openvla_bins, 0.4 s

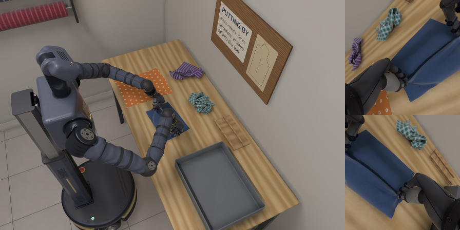R -2 102 1663, -25 72 65, 77 -27 59, 0, tips 17 42 126, 22 53 126, 8 49 126, -12 47 122, -28 49 110. L -106 -39 1771, -28 67 68, -87 11 -47, 0, tips 15 -36 126, 21 -48 125, 7 -48 126, -13 -47 122, -28 -49 109. Base. Camera 1414, 1 -61 -79

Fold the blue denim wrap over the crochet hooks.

128 133 135 128 128 128 0 128 128 128 128 128 128 128 128 128 128 128 128 128 128 128 129 132 135 128 128 128 0 128 128 128 128 128 128 128 128 128 128 128 128 128 128 128 128 128 128
